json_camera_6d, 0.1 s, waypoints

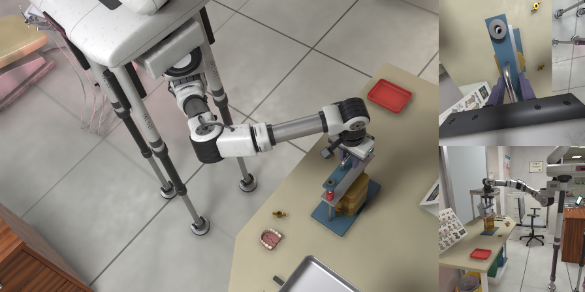R 362 39 1366, 18 52 84, -74 -49 46, 30. Base. Camera 2298, -18 -52 -84
{"arm": {"position": [0.362, 0.039, 1.366], "rotation": [-0.653, 0.698, -0.293, -0.736, -0.495, 0.462], "gripper": 0.030}, "base": [0.000, 0.000, 0.000]}

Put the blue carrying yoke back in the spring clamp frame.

{"arm": {"position": [0.363, 0.042, 1.371], "rotation": [-0.653, 0.698, -0.294, -0.736, -0.492, 0.465], "gripper": 0.018}, "base": [0.000, 0.001, 0.000]}
